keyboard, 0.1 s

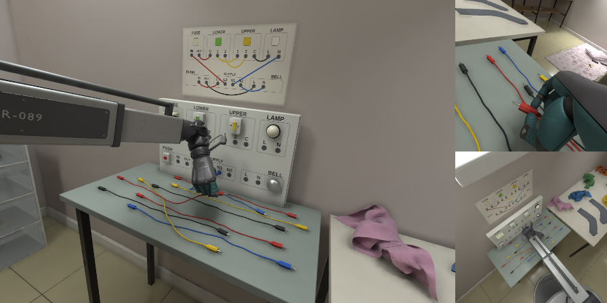R -8 341 612, 35 93 8, 6 6 -100, 0, tips 17 38 104, 18 62 104, 7 32 74, -8 28 68, -17 31 60. Base. Camera 1191, 2 29 96, 100 -8 0

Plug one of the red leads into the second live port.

> a5 r2 w10 q4 l1
